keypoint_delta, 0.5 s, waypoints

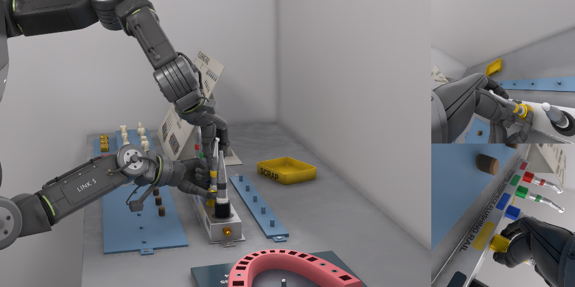R -11 459 1377, 88 41 -25, 28 0 96, 22, tips 12 23 104, 20 59 106, 5 56 105, -8 34 48, -18 35 43. L -14 383 1380, -1 100 0, -60 0 -80, 14, tips 12 -25 105, 18 -53 105, 4 -50 106, -11 -51 102, -24 -53 92. Base. Camera 514, -1 25 97, 100 3 0

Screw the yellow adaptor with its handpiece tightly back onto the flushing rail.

R500500505501500506494500476t503518494i499488496m500492497r500501499l500501499 L501498499510499510488499490t501496499i500506500m500505499r500508500l500508500 B500500500
